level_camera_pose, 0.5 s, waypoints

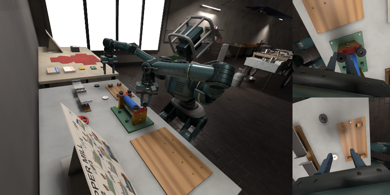R -243 363 1010, 0 100 1, 83 0 55, 55. L 36 393 647, 0 100 1, -100 0 -6, 26. Base. Camera 522, 5 48 88, 99 -11 0
R439591503500600501583500555055 L509598412500600501400500494026 B500500500

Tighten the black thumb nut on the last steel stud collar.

L509599412500600501457499590022
